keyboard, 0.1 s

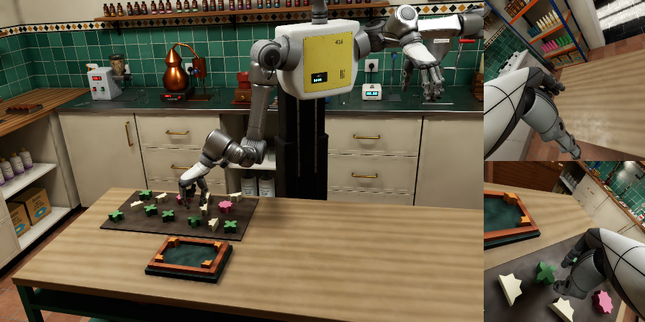R -213 713 1277, 0 100 -2, -96 -1 -26, 16, tips 15 28 135, 16 73 136, 7 47 80, -11 43 71. L 513 369 1278, 0 100 0, -34 0 94, 104, tips 9 10 133, 25 -112 135, 6 -113 135, -11 -113 131. Base. Camera 1631, -3 40 92, 100 7 0

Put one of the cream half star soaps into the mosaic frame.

R> d5 f5 w15 e3 x1
